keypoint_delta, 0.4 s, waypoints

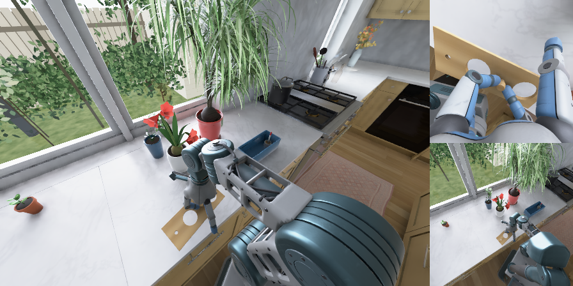R -52 540 235, -5 100 -7, 87 7 49, 11, tips 0 -15 156, 109 0 150, 0 15 156, -101 0 154. Base. Head 30 43. Camera 1555, 0 69 73, 100 0 0

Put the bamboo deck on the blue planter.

R522453502499501525473498523t500521487i500500500m500469478r504500502 B500500500
